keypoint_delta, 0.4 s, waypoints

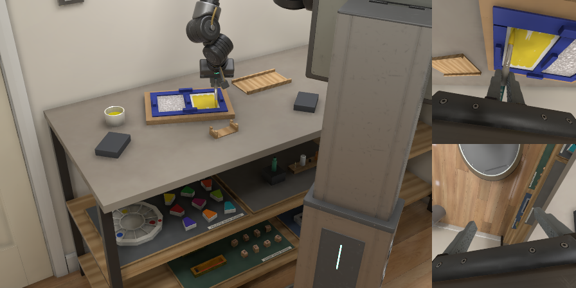R 497 715 1314, 0 100 0, -88 0 48, 110. L -1 766 1555, -3 83 56, -100 0 -6, 12. Base. Camera 1661, 0 55 84, 100 0 0

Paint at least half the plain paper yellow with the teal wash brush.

R500500500 L500485500512500501488500499 B500500500
